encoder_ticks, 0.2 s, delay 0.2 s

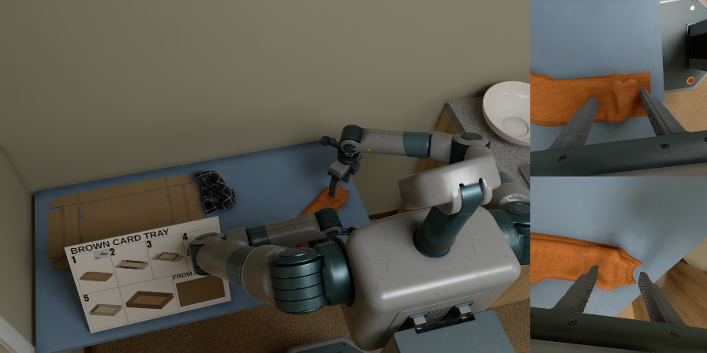R joints 59 23 -87 82 -117 77 25, 607 -109 47, 0 0 -100, 59 -81 0, 70. L joints 39 24 -87 115 40 -92 -1, 355 45 18, 0 0 -100, -100 0 0, 74. Torso joints 891. Base. Camera -306 437 1550, 55 -17 -82, -24 -97 4
2717,2313,1061,2977,713,2923,2328,70,2487,2319,1053,3353,2499,1001,2036,74,891,0,0,2048

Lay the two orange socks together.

2717,2313,1061,2972,714,2921,2324,60,2493,2321,1058,3370,2508,987,2042,74,891,0,0,2048
